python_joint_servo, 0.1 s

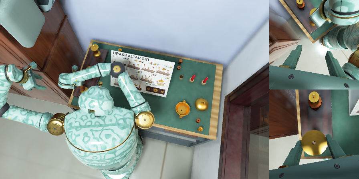R joints 128 -20 -88 84 -128 117 73, 419 170 210, 34 -5 -94, -14 -99 0, 57. L joints 145 73 -66 114 -112 158 -71, 342 312 410, 13 -29 -95, -92 -39 -1, 58. Torso joints 164. Base. Camera -115 -197 1444, 35 0 -94, -6 -100 -2
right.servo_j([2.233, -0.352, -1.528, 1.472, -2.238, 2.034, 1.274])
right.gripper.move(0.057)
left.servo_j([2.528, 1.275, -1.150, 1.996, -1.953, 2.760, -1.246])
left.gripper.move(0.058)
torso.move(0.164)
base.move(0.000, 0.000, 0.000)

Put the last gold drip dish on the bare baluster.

right.servo_j([2.216, -0.355, -1.540, 1.480, -2.248, 2.024, 1.291])
right.gripper.move(0.047)
